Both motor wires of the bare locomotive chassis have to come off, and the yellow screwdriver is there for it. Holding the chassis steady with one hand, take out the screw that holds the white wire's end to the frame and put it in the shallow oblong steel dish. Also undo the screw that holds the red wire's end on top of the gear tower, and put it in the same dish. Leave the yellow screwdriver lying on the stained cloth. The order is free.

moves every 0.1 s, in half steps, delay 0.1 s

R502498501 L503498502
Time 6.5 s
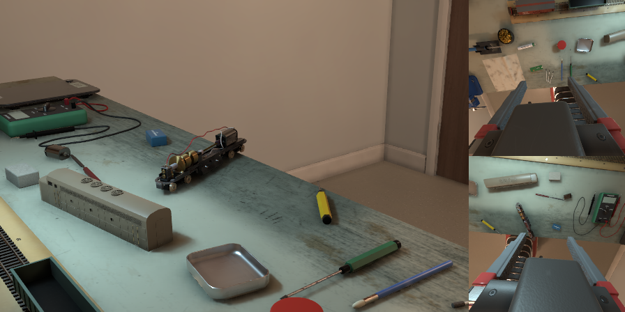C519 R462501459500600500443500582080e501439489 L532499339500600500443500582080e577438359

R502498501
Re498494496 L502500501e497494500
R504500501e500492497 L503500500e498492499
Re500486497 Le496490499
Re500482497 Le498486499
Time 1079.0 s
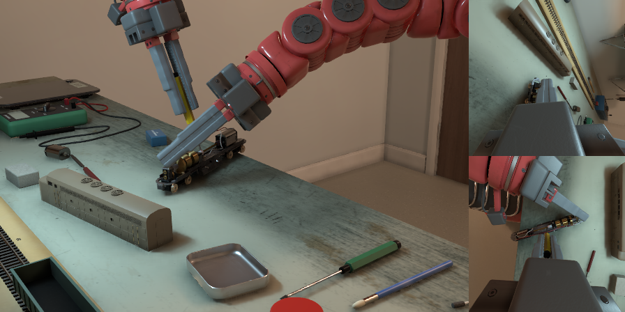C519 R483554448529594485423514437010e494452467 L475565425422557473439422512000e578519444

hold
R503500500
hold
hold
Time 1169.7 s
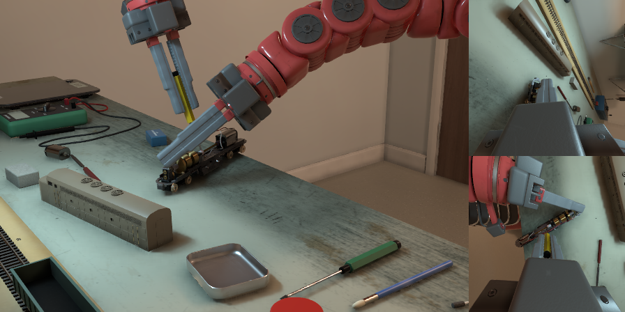C519 R483554448529594484411520459010e497453467 L475565425422557473439422512000e579519444

hold
hold
R504500501
hold
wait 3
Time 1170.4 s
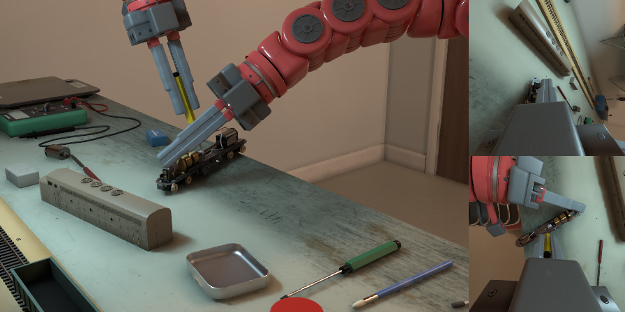C519 R483554448529594484411520458010e497453467 L475565425422557473439422512000e579519444

hold
R501496498
hold
hold
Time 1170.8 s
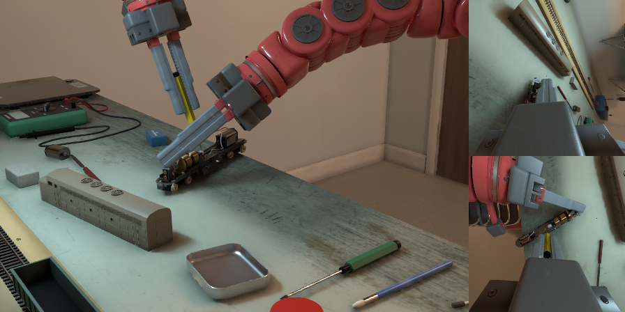C519 R483554448529594484411520458010e497453467 L475565425422557473439422512000e579519444

hold
hold
hold
R501496498
hold
hold
hold
R503498500
hold
hold
hold
hold
R503498500
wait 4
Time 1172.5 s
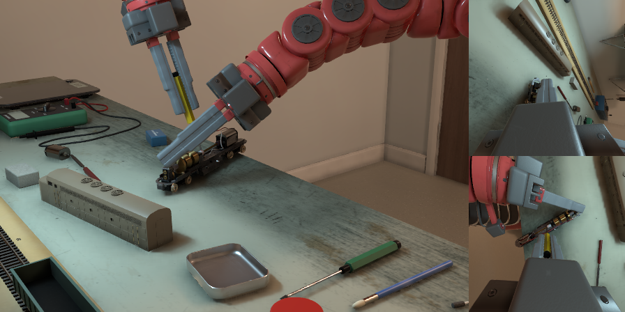C519 R483554448529594484411520458010e497453466 L475565425422557473439422512000e579519444

hold
hold
R504498501
hold
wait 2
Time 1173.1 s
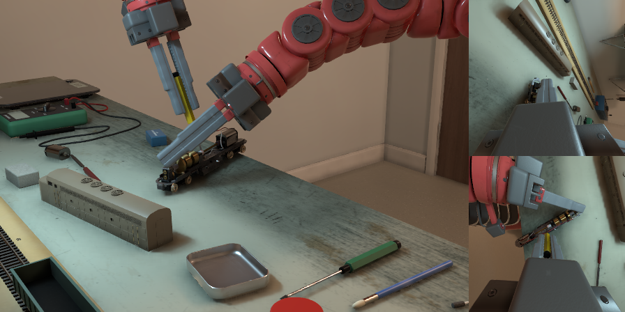C519 R483554448529594484411520459010e497453467 L475565425422557473439422512000e579519444

hold
hold
hold
hold
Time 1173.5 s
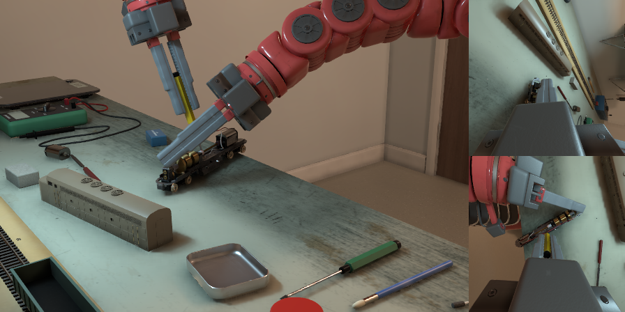C519 R483554448529594484411520459010e497453467 L475565425422557473439422512000e579519444

hold
hold
R503500500
hold
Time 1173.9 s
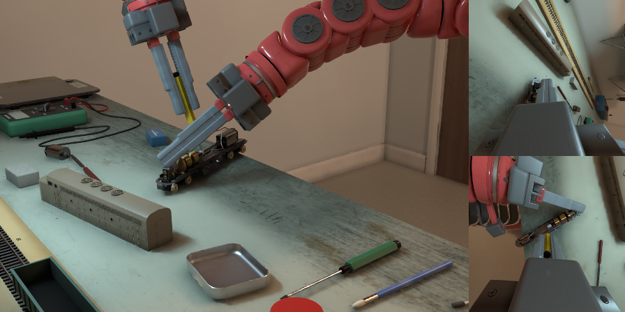C519 R483554448529594484411520458010e497453467 L475565425422557473439422512000e579519444

hold
R503500500496486502500
R503500500492474504500
R503500500492474504500
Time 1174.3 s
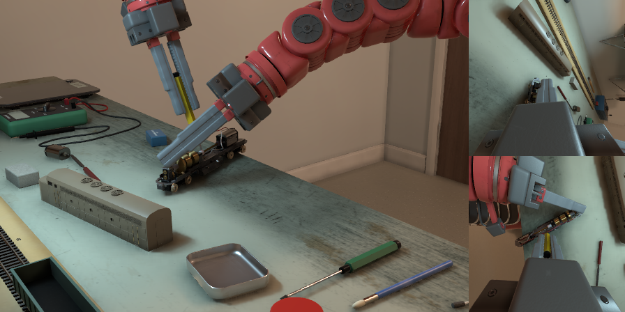C519 R483554448529594484413520455010e497453467 L475565425422557473439422512000e578519444

hold
R502500497499492502500
hold
hold
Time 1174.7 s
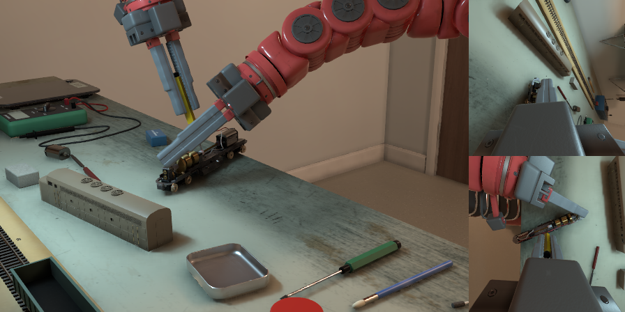C519 R483554448530594484417517447010e496453467 L475565425422557473439422512000e578519444

hold
R504500498495486503500
R503500500491474505500
R503500500492474504500
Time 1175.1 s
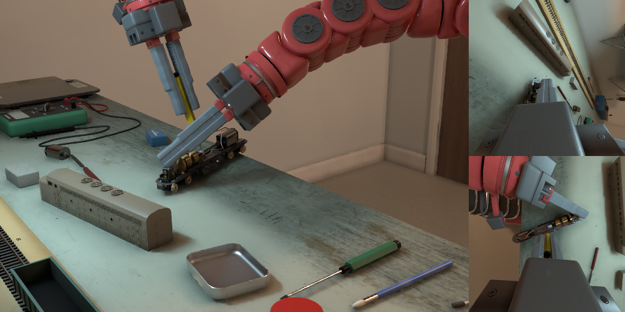C519 R483554448529594485419516443010e496453466 L475565425422557473439422512000e578519444

hold
hold
hold
hold
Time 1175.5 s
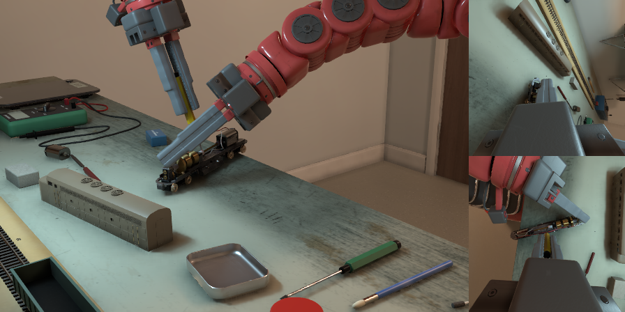C519 R483554448530594485425514435010e496453466 L475565425422557473439422512000e578519444

hold
R503500500497498500500
R504500498495486503500
R504500498491474505500
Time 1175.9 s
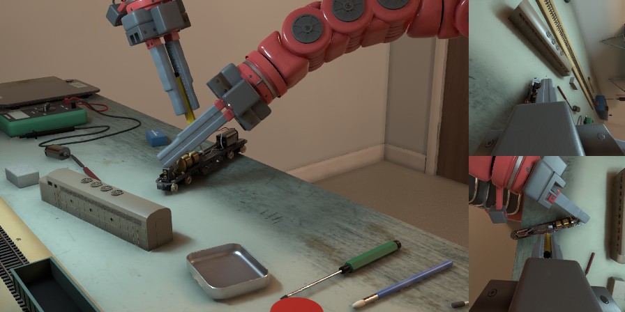C519 R483554448530594485425513435010e496453466 L475565425422557473439422512000e578519444

R503500500492476504500
hold
R501500498497494500500
hold
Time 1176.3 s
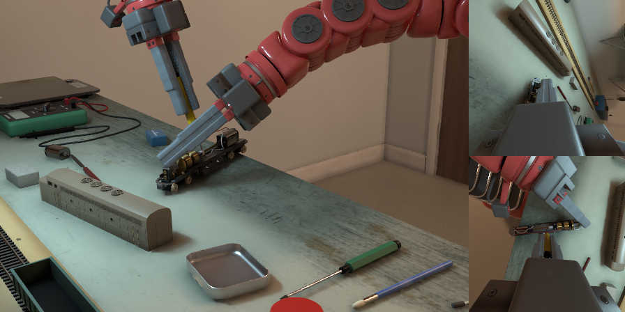C519 R483555448530594485433509426010e496453467 L475565425422557473439422512000e578519444

hold
R501500498495484503500
R504500498491472505500
R503500500491474505500
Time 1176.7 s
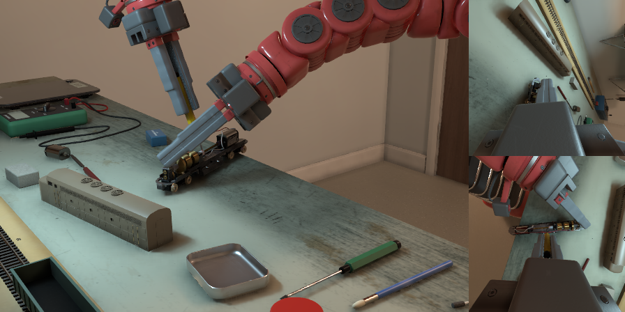C519 R483555448530594485436508423010e495453467 L475565425422557473439422512000e578519444

hold
hold
R502500497499498502500
hold
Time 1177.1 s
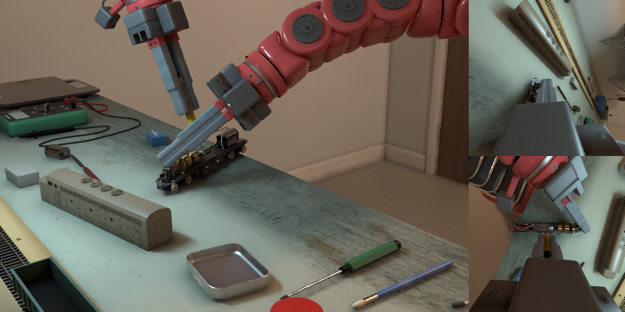C519 R483555448530594485444505417010e495453467 L475565425422557473439422512000e578519444

hold
hold
R501500498
hold
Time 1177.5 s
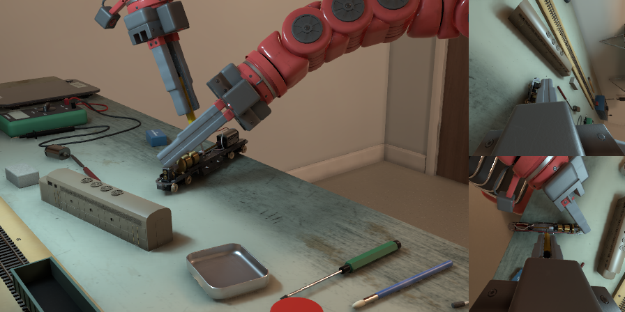C519 R483555448530594485444505417010e495452467 L475565425422557473439422512000e578519444

hold
R501498498
R500496500
R497492500
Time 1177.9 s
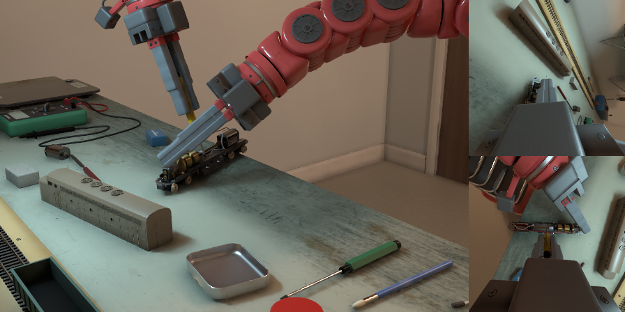C519 R483555448530594485444505417010e495452467 L475565425422557473439422512000e578519444

R496490502
hold
hold
hold
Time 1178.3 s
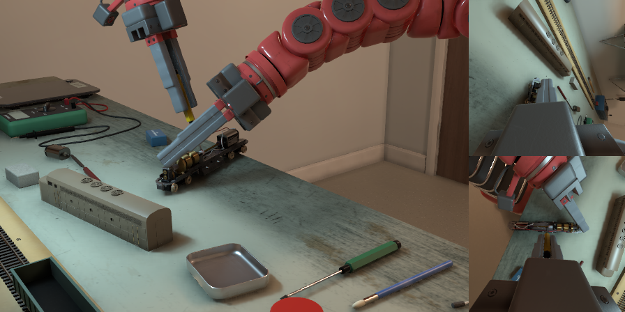C519 R483554448530594485444504417010e495452467 L475565425422557473439422512000e579519444

hold
R503498500511534496500
R501498498521568489500
R501498498530594485500
R501498498534602483500
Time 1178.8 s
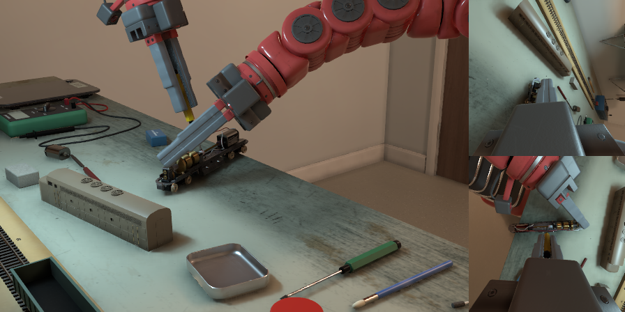C519 R483554448529594484433509427010e495452467 L475565425422557473439422512000e579519444

R503498500534606483500
R503496500532600485500
R500496500524574489500e510516490
hold
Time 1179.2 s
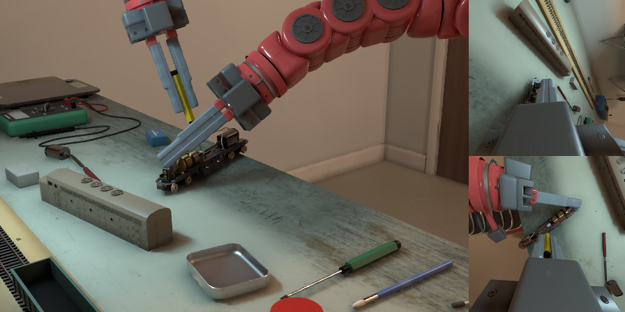C519 R483554448530594485405527485010e497453466 L475565425422557473439422512000e578519444

R500498500
hold
hold
hold
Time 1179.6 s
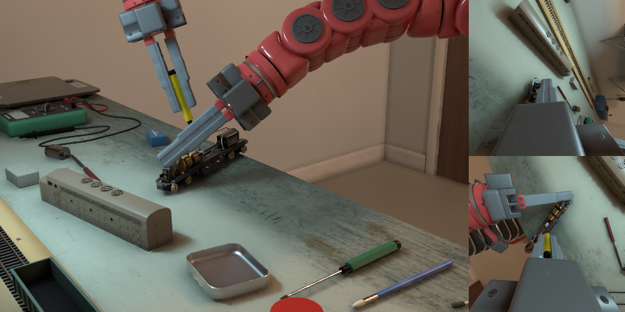C519 R482554448530594485404529497010e498454465 L475565425422557473439422512000e578519444

hold
hold
R503498500499500502500
hold
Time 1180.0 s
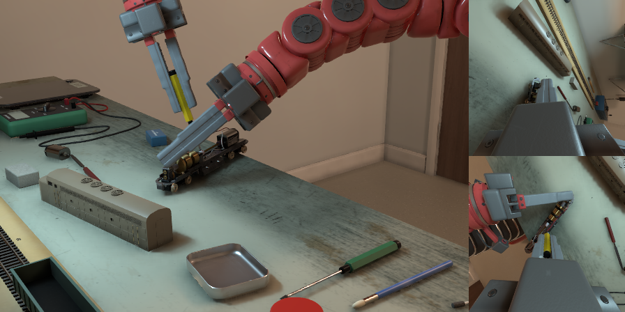C519 R482554448530594485405530497010e498454465 L475565425422557473439422512000e578519444

hold
hold
hold
hold
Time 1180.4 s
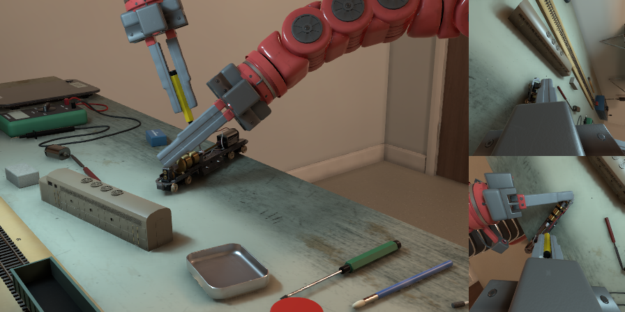C519 R482554448529594484404529497010e498454466 L475565425422557473439422512000e578519444

R503496500499494502500
R503496500496488502500
R506498499495482503500
R504498501493480505500
R504498501493482505500
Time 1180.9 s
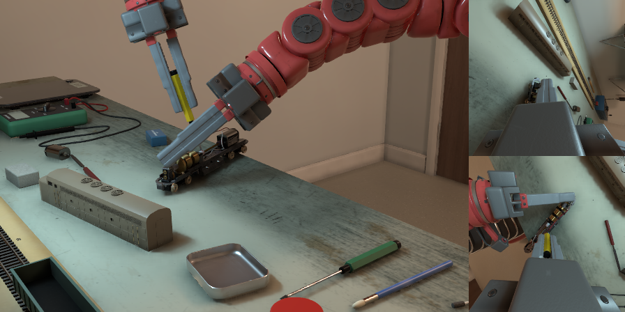C519 R483554448529594485404528491010e498453466 L475565425422557473439422512000e578519444

R501498498495482503500
R502500497496484502500
R504500498496488502500
R503498500496492502500
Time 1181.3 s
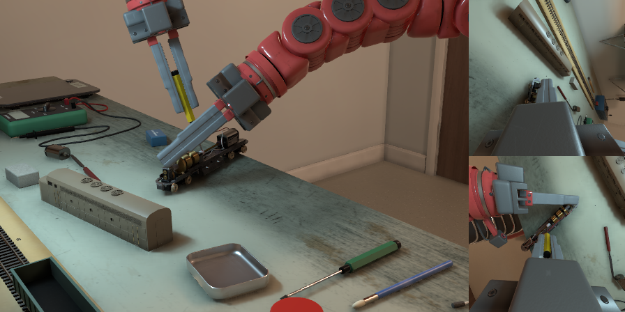C519 R483554448529594485405526481010e497453466 L475565425422557473439422512000e578519444

hold
hold
hold
hold
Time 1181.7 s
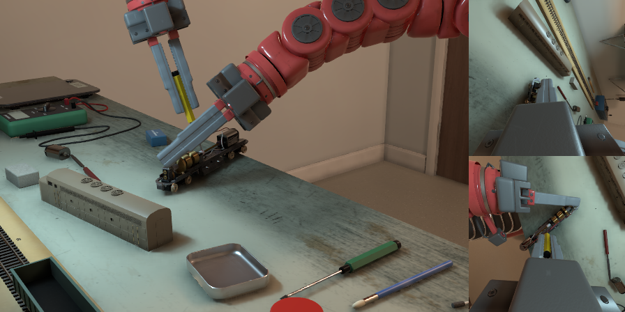C519 R483554448529594484406525477010e497453466 L475565425422557473439422512000e578519444

R503498500
hold
hold
R503498500
hold
hold
hold
R503498500
hold
hold
hold
R503498500
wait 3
R503498500
hold
hold
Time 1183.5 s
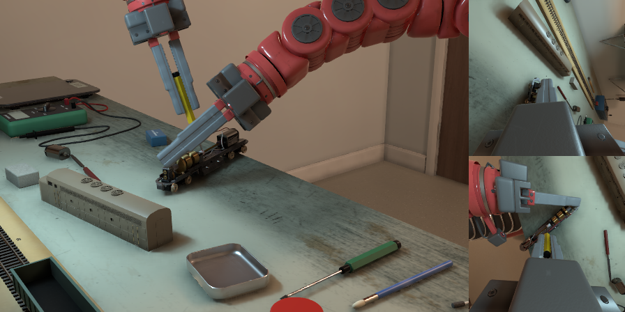C519 R483554448529594484406525477010e497453466 L475565425422557473439422512000e578519444

R503498500
hold
hold
hold
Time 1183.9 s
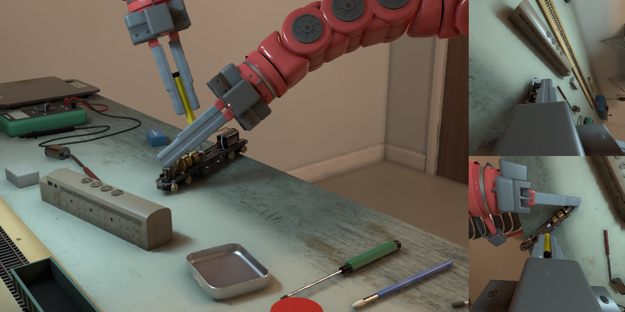C519 R483554448529594484406525477010e497453466 L475565425422557473439422512000e578519444

R503500500
hold
hold
hold
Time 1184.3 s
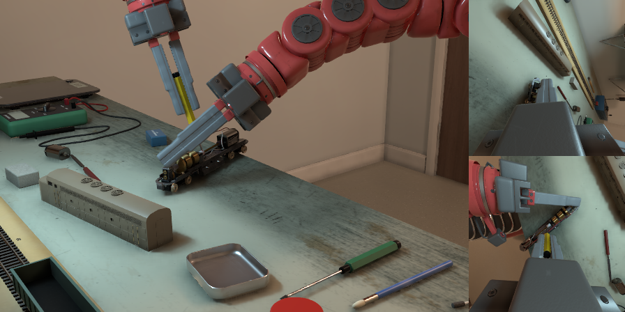C519 R483554448529594484406525477010e497453466 L475565425422557473439422512000e578519444

hold
R504500498499490502500
R503500500496484502500
R503500500496484502500
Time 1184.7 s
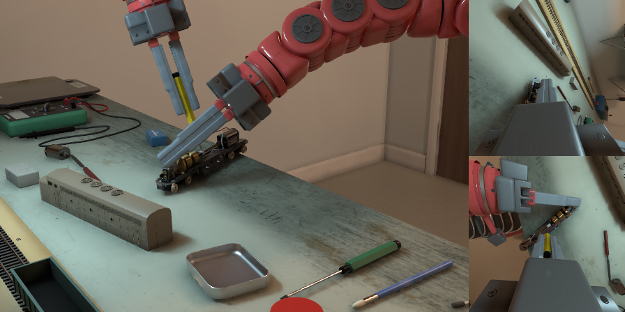C519 R483554448529594484406524475010e497453466 L475565425422557473439422512000e578519444

hold
hold
hold
hold
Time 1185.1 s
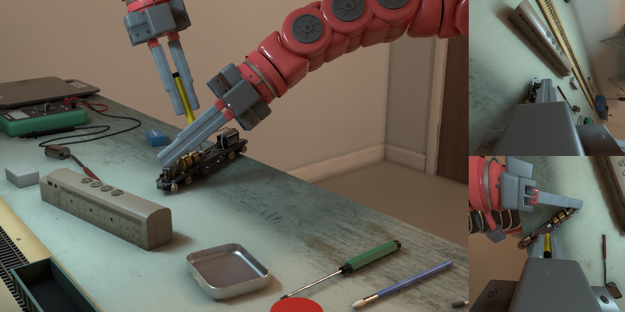C519 R483554448529594484408523469010e497453466 L475565425422557473439422512000e578519444

R504500498498490503500
R503500500495482503500
R503500500495482503500
hold
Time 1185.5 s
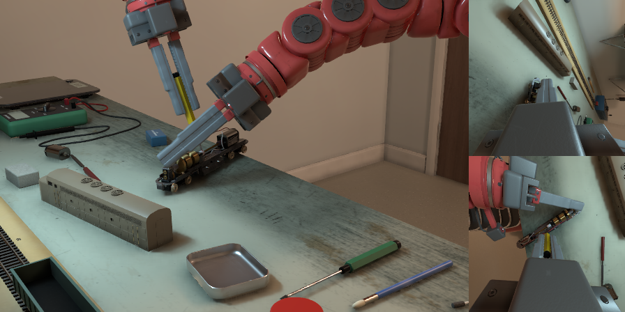C519 R483554448529594484410522463010e497453466 L475565425422557473439422512000e578519444

hold
hold
hold
R504500498499492502500
R504500501495484503500
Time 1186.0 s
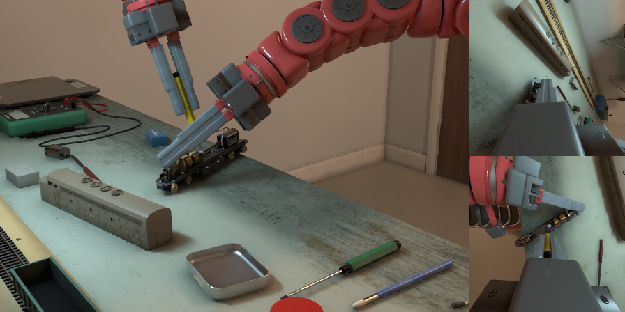C519 R483554448529594484411521460010e497453466 L475565425422557473439422512000e578519444

R506500499495484503500
hold
hold
hold
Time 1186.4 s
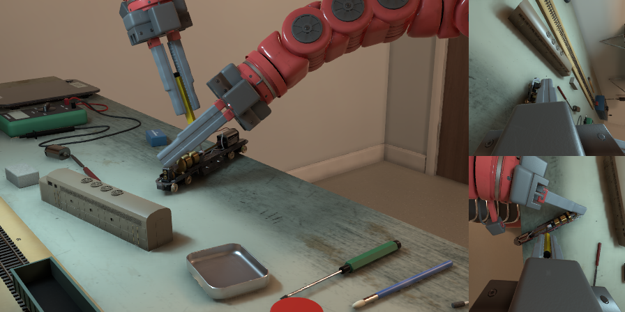C519 R483554448529595484413518454010e496452467 L475565425422557473439422512000e578519444

hold
hold
R503500500496484502500
R503500500492472504500
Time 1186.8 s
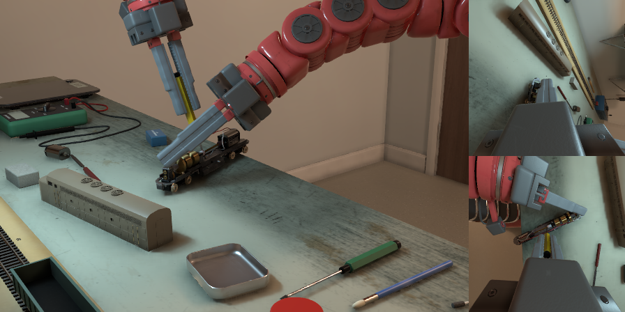C519 R483554448529594484414518453010e496452467 L475565425422557473439422512000e578519444

R503500500492474504500
hold
hold
hold
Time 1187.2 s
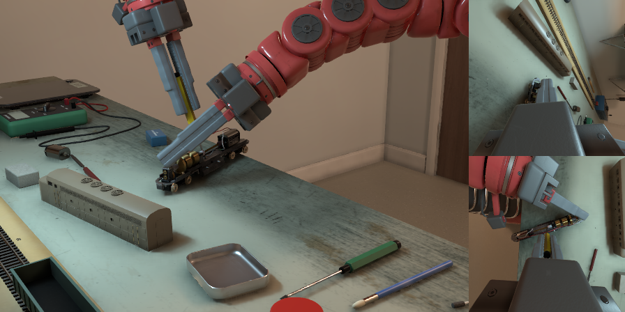C519 R483554448529594484420515442010e496452467 L475565425422557473439422512000e578519444

hold
R503500500496484502500
R503500500492472504500
R503502500492474504500
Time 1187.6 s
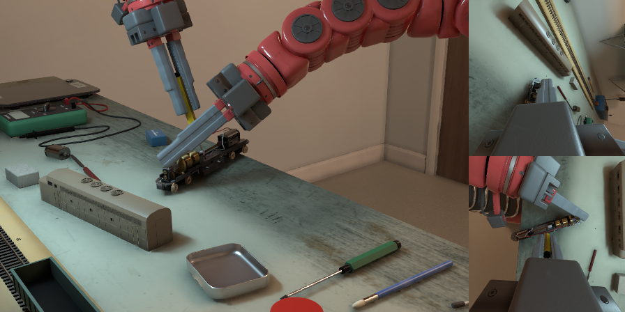C519 R483554448529594484421514440010e496452467 L475565425422557473439422512000e578519444

hold
hold
R503500500500498500500
R503500500500498500500
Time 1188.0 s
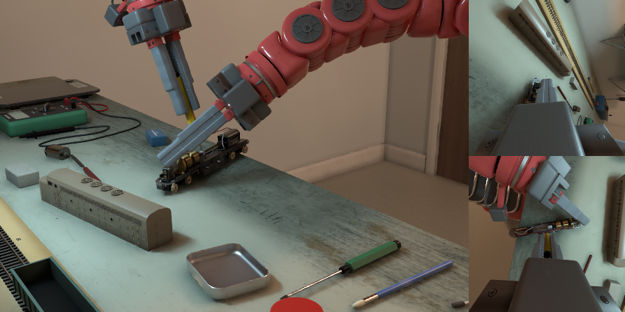C519 R483554448529594484428511431010e495452467 L475565425422557473439422512000e578519444

hold
hold
hold
R503500500496486502500
